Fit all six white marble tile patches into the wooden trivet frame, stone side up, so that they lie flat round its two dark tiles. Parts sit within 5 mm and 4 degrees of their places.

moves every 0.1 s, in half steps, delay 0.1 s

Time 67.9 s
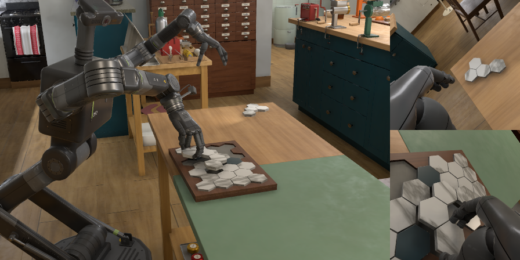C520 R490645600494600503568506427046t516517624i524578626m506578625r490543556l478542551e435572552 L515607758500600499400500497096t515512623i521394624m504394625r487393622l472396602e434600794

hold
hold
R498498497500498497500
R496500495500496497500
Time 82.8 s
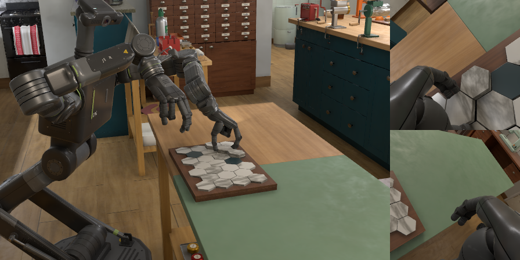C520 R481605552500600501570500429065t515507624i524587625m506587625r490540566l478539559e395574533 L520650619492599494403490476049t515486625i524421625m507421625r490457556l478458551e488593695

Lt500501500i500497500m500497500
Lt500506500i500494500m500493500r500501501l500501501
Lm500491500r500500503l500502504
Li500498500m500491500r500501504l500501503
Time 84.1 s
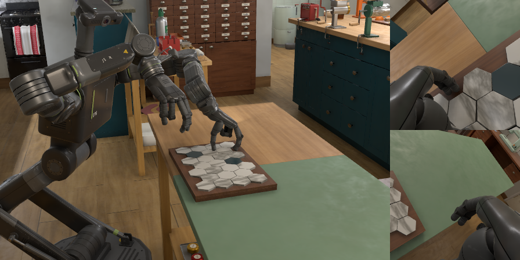C520 R481605552500600501570500429065t515507624i524587625m506587625r490540566l478539559e395573533 L520650619492599494403491476063t515491625i524415626m506412626r490460565l479461559e488593695

L498452504t500508500i500492500m500493499
L497436510m500497500e494460505
L493420532500500497500
L491410556504500495500
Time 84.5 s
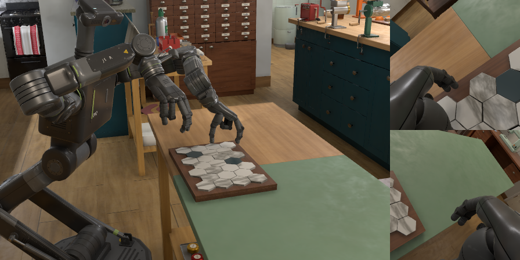C520 R481605552500600501570500429065t515507624i524587625m506587625r490540566l478539559e395573533 L519639621492600494403491476079t515499625i524407626m506404625r490460566l479461559e487585698

L490414571505500494500m500501500
L488422575504500492500
L487434571504500492500
L490444561505500494500
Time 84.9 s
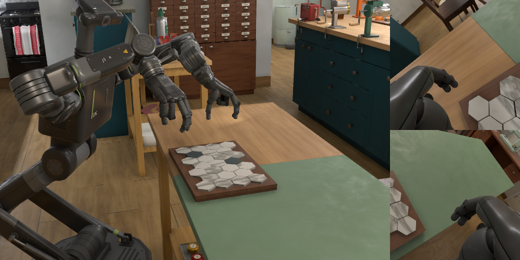C520 R481604553500600501570500429065t515507624i524587625m506587625r490540566l478539559e395573533 L517622636497600497403497476079t514500625i524406626m506405625r490460566l479461559e486576712

L491456546
L493472532503500498500e492480523
L497486517
hold
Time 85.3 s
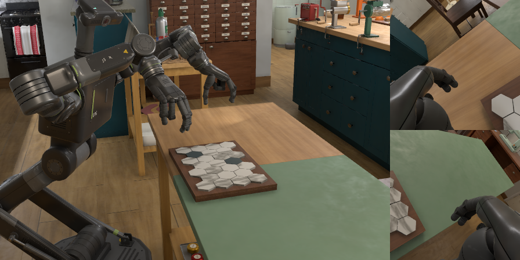C520 R481605552500600501570500429065t515507624i524587625m506587625r490540566l478539559e395574533 L516615644500600499403500476079t514500625i524406626m506405625r490460566l479461559e485572717

hold
hold
hold
hold
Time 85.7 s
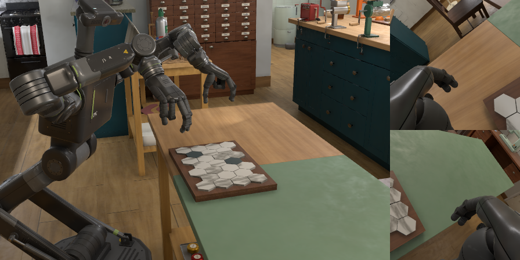C520 R481605552500600501570500429065t515507624i524587625m506587625r490540566l478539559e395574533 L516614644500600500403500476079t514500625i524406626m506405625r490460566l479461559e485572718

hold
hold
hold
hold
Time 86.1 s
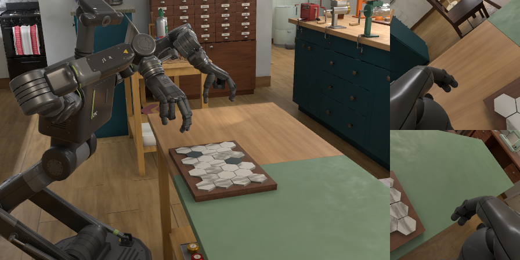C520 R481604552500600501570500429065t515507624i524587625m506587625r490540566l478539559e395574533 L516614644500600500403500476079t514500625i524406626m506405625r490460566l479461559e485572718

done
